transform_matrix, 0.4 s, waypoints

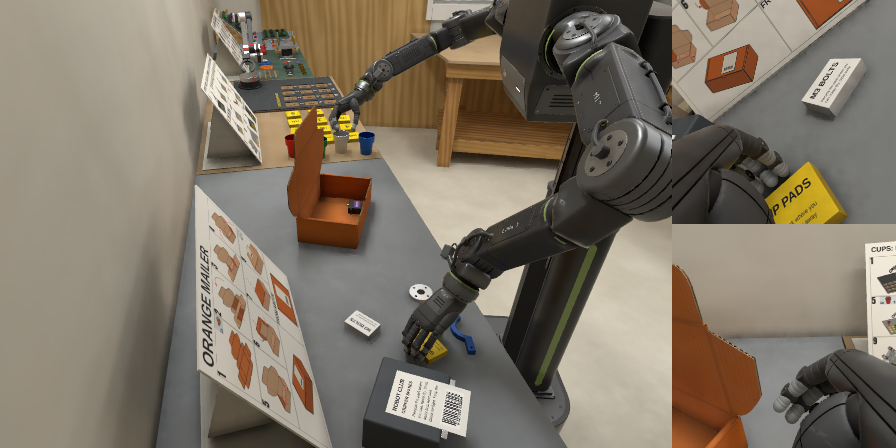R 496 -225 974, -3 71 -71, 100 4 1, 33, tips 12 17 105, 18 62 105, 3 62 105, -11 63 102, -24 65 92. L 309 411 816, 0 0 -100, -83 -56 0, 60, tips 12 -3 104, 18 -76 105, 3 -76 105, -11 -76 103, -23 -78 91. Base. Camera 428 978 1463, 7 -82 -57, -100 -8 -1
right matrix: -0.032 0.999 -0.025 0.496 0.707 0.041 0.706 -0.225 0.707 0.005 -0.708 0.974; gripper: 0.033; thumb: 0.012 0.017 0.105; index: 0.018 0.062 0.105; middle: 0.003 0.062 0.105; ring: -0.011 0.063 0.102; little: -0.024 0.065 0.092
left matrix: 0.555 -0.832 -0.001 0.309 -0.832 -0.555 0.001 0.411 -0.001 0.000 -1.000 0.816; gripper: 0.060; thumb: 0.012 -0.003 0.104; index: 0.018 -0.076 0.105; middle: 0.003 -0.076 0.105; ring: -0.011 -0.076 0.103; little: -0.023 -0.078 0.091
base: 0.000 0.000 0.000

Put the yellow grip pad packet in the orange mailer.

right matrix: -0.032 0.999 -0.026 0.496 0.707 0.041 0.706 -0.225 0.707 0.004 -0.707 0.974; thumb: 0.012 0.016 0.105; index: 0.018 0.061 0.105
left matrix: 0.555 -0.832 -0.001 0.308 -0.832 -0.555 0.003 0.411 -0.003 -0.001 -1.000 0.813; gripper: 0.052; thumb: 0.012 -0.009 0.104; index: 0.018 -0.070 0.105; middle: 0.003 -0.070 0.105; ring: -0.011 -0.071 0.103; little: -0.023 -0.072 0.092
base: 0.000 0.001 -0.001
